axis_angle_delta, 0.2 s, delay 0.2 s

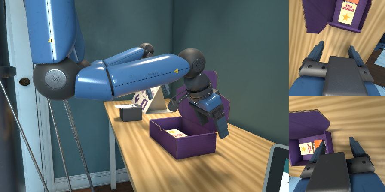R 501 -211 120, 49 12 -86, 0 -99 -14, 80. L 490 158 166, 18 -30 -94, -98 -7 -17, 82. Base. Camera 97 -676 309, 35 92 -16, 93 -36 0

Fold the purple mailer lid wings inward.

right position: 0.0 0.0 0.0
left position: 4.5 0.2 2.0; rotation: 0.06 -0.71 -0.71 6.1
base: 0.0 0.0 0.0
